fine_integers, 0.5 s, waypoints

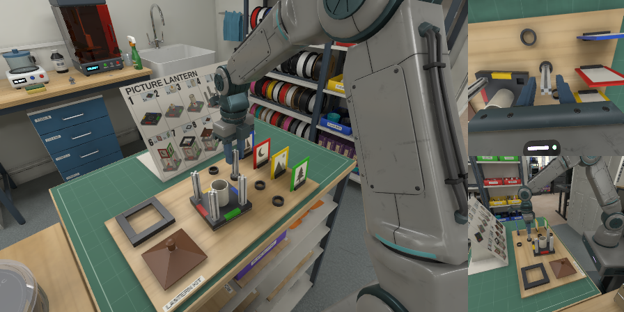R 573 -3 90, 0 0 -100, 30 -95 0, 34. Camera 49 236 492, 75 -34 -57, -43 -90 -2
57292,-335,8993,31018,4774,2,3448

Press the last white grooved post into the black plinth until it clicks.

57224,-252,10182,31017,4778,6,48
